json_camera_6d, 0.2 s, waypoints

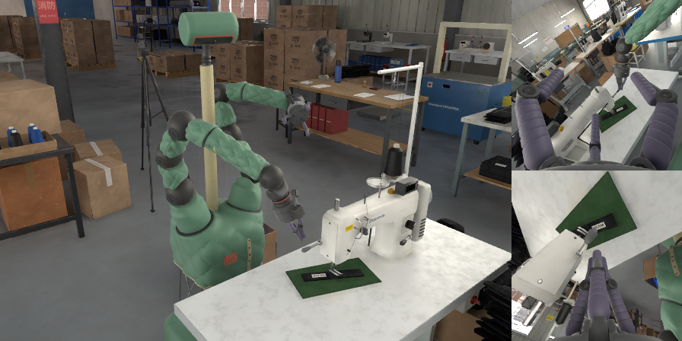R 149 219 1426, 42 81 41, -89 46 -1, 4. L 168 -180 1604, -2 43 -90, -100 2 3, 102. Camera 913, 0 -93 -37
{"right": {"position": [0.149, 0.219, 1.426], "rotation": [0.194, 0.361, -0.912, -0.888, 0.459, -0.007], "gripper": 0.004}, "left": {"position": [0.168, -0.180, 1.604], "rotation": [-0.027, -0.901, -0.432, -1.000, 0.018, 0.026], "gripper": 0.102}}

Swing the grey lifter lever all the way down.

{"right": {"position": [0.160, 0.236, 1.411], "rotation": [0.250, 0.357, -0.900, -0.876, 0.480, -0.053], "gripper": 0.007}, "left": {"position": [0.168, -0.180, 1.604], "rotation": [-0.028, -0.902, -0.432, -0.999, 0.018, 0.026], "gripper": 0.102}}
